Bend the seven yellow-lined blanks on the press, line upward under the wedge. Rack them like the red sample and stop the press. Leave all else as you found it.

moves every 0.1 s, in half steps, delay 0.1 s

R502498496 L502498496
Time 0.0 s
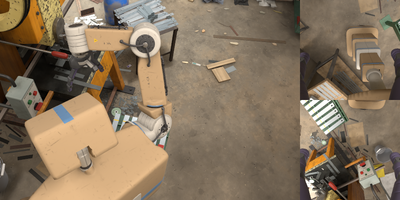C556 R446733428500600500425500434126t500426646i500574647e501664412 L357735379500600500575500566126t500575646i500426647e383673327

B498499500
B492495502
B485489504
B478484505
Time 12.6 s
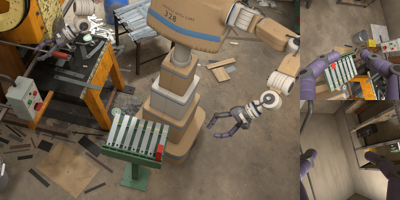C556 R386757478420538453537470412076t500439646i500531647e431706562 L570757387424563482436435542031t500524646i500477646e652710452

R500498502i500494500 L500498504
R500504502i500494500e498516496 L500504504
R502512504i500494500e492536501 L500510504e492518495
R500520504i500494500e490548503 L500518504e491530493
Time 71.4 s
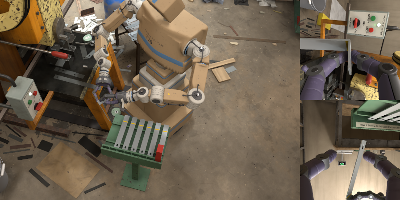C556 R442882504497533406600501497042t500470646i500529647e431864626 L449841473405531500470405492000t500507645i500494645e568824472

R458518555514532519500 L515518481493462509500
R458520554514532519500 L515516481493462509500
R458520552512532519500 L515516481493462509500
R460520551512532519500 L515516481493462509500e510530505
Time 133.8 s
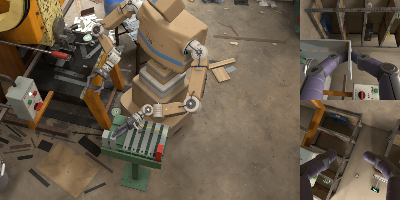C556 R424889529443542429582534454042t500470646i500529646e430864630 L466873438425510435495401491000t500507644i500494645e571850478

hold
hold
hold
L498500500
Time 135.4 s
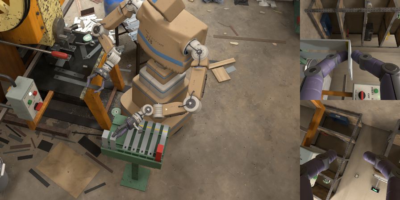C556 R424889529443542429582534454042t500470646i500529646e430863630 L466873438425510435495401491002t500510645i500491646e570849478

L522502522t500511501i500487500
L533502535i500494501
L542506551498504502500
L549514564498508502500
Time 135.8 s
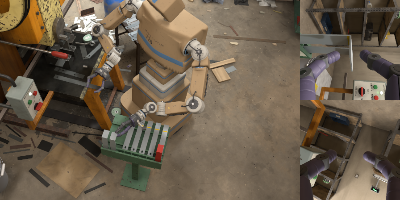C556 R424889529443542429582534454042t500470646i500529646e430863630 L472873444424510435495401491031t500524646i500476646e575850478

L552524576496510502500
L551534582496512504500
L549544588494514504500
L545548591494516504500e540534523
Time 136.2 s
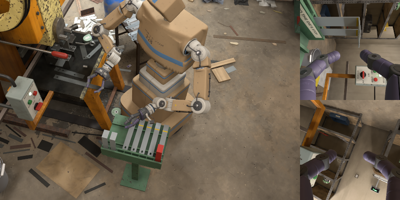C556 R424889529443542429582534454042t500470646i500529646e430863630 L483878461419507442496400493031t500524646i500476647e583855480

L543550591494516504500e544538529
L543550589494516506500e557544542
L538542575494514504500e557538542
L529532562494512504500e549526534
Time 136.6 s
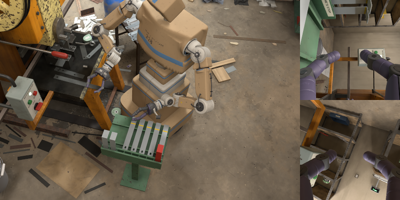C556 R424889529443542429582534454042t500470646i500529646e430864630 L493888479413503451498400498031t500524646i500476647e591864487

L520524545496508502500e538516525
L510516525e529506514
L503510512500502500500e520500504
L498504504
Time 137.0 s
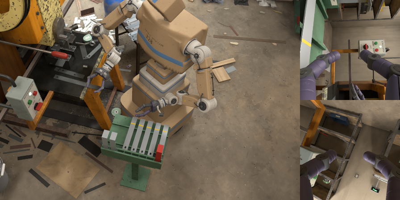C556 R424889529443542429582534454042t500470646i500529646e430864630 L497892488411500455500400500031t500524646i500476647e597869493

hold
hold
hold
hold
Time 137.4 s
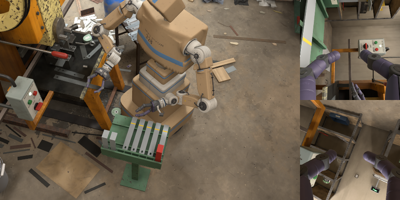C556 R424889529443542429582534454042t500470646i500529646e430864630 L497892488410500455500400500031t500524646i500476647e597869493

hold
hold
hold
hold
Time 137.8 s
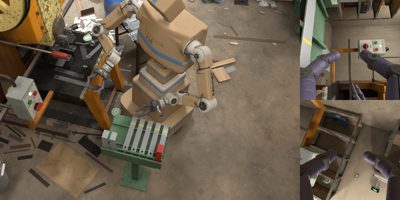C556 R424889529443542429582534454042t500470646i500529646e430864630 L497892488410500455500400500031t500524646i500476647e597869493

hold
hold
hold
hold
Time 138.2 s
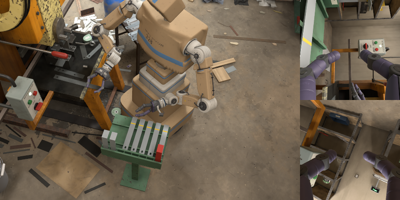C556 R424889529443542429582534454042t500470646i500529646e430864630 L497892488410500455500400500031t500524646i500476647e597869493

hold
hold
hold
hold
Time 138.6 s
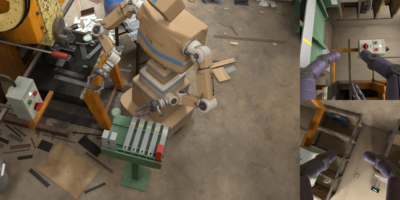C556 R424889529443542429582534454042t500470646i500529646e430864630 L497892488410500455500400500031t500524646i500476647e597869493

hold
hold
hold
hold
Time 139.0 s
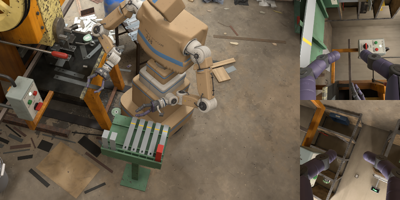C556 R424889529443542429582534454042t500470646i500529646e430864630 L497892488410500455500400500031t500524646i500476647e597869493

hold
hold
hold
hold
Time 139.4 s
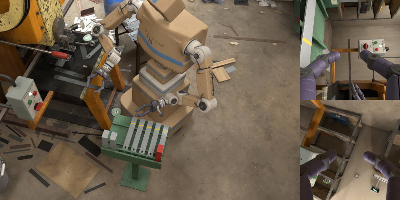C556 R424889529443542429582534454042t500470646i500529646e430864630 L497892488410500455500400500031t500524646i500476647e597869493

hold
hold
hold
L499510512500502500500
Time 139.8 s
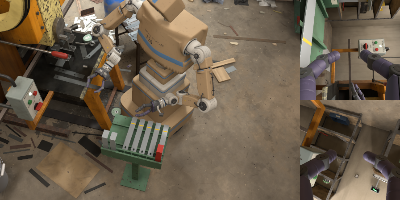C556 R424889529443542429582534454042t500470646i500529646e430864630 L497892488410500455500400500031t500524646i500476647e597869493

L500520524
L501536538500504500500
L501550542500504498500e515526537
L501568538500504498500
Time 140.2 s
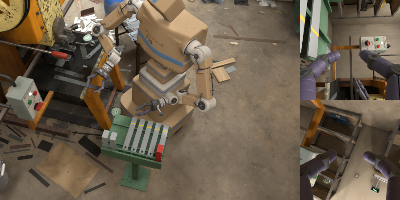C556 R424889529443542429582534454042t500470646i500529646e430864630 L498897493409500457500400500031t500524646i500476647e597872496

L500572526
L497566512502492498500
L494554500502482496500
L489534483502476496500e492528549
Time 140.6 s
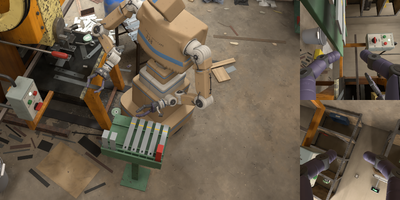C556 R424889529443542429582534454042t500470646i500529646e430864630 L498911498411501455499400499031t500524646i500476647e595879506

L485518465504472494500
L480508455504472494500
L478504452504474496500
L481502457502480498500
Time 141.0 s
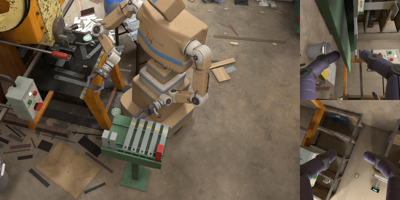C556 R424889529443542429582534454042t500470646i500529646e430864630 L496914491419504441497400498031t500524646i500476647e590884514

L485506467502484498500
L490516481
L493524491
L498522496
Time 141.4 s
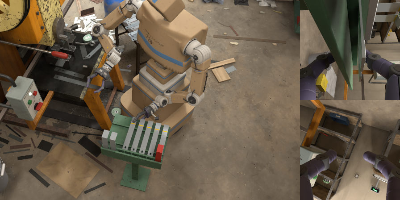C556 R424889529443542429582534454042t500470646i500529646e430864630 L493916484427506432496400496032t500525646i500476647e585886517

L498520500
L498514502
L498508506t500496500
L501508514t500494499
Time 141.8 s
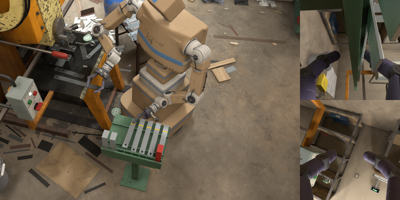C556 R424889529443542429582534454042t500470646i500529646e430864630 L493919484427506432496400496036t500529647i500476647e584886518

L504508526t500492499
L507510536t500491498
L509510543t500491498e520508530
L509512543t500490498e523508532
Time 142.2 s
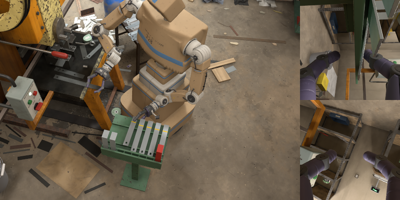C556 R424889529443542429582534454042t500470646i500529646e430864630 L494920489427506432496400496035t500528647i500476647e584887521

L509510539t500490498e522508530
L504510530500500498500t500490497e520506524
L504506522e519502517
L501488512500504500500t500490497
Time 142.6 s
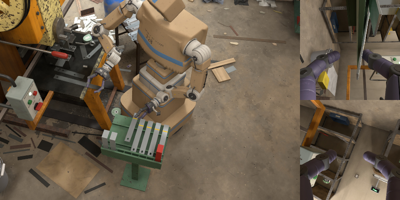C556 R424889529443542429582534454042t500470646i500529646e430864630 L496921496427506432496400496033t500526647i500476647e587889528

L500474506500506500500
L498478502500506500500
L498490502t500504501
L498498500t500507502
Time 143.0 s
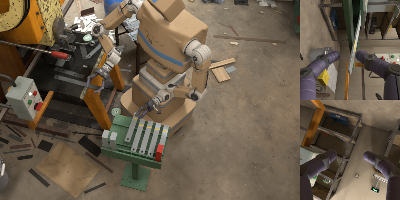C556 R424889529443542429582534454042t500470646i500529646e430864630 L496917497425506434495400496024t500517644i500476647e590888526

hold
hold
hold
Lt500501500
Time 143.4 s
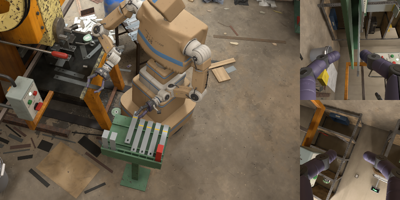C556 R424889529443542429582534454042t500470646i500529646e430864630 L496916497425506434496400496031t500524646i500476647e590888525

hold
hold
hold
hold
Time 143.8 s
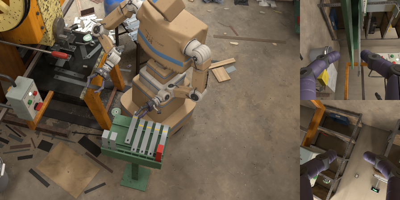C556 R424889529443542429582534454042t500470646i500529646e430864630 L496916497425506434496400496031t500524646i500476647e590888525

hold
hold
hold
hold
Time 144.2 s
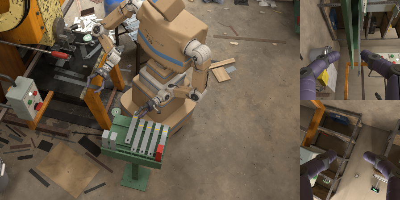C556 R424889529443542429582534454042t500470646i500529646e430864630 L496916497425506434496400496032t500524646i500476647e590888525

hold
hold
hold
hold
